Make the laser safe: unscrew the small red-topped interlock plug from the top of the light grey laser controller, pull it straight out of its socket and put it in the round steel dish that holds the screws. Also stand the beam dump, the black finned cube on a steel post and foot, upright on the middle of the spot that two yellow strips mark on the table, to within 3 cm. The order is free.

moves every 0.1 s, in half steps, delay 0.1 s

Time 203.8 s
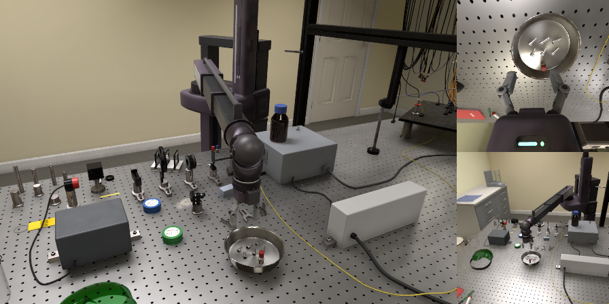C524 R509623427500600500590500544060e505574451

R411500561
R411500559
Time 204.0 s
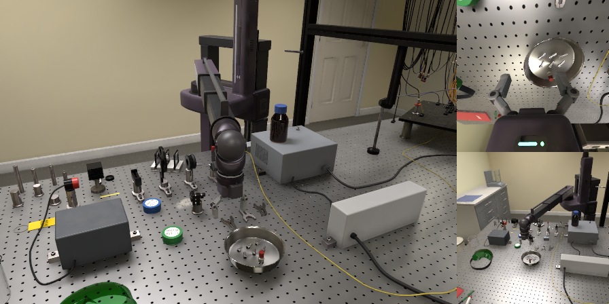C524 R499623433500600499590500544069e496574458

R411500559
R409500560
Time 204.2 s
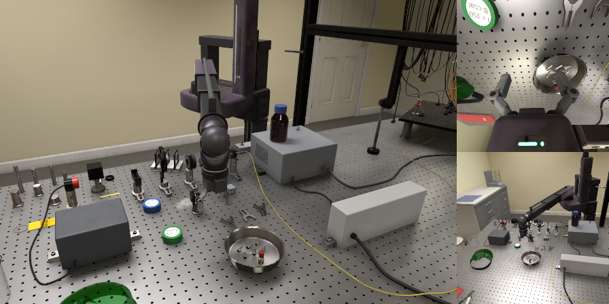C524 R490623440500600499590500544069e487574464

R411500561
R411500559502500501500
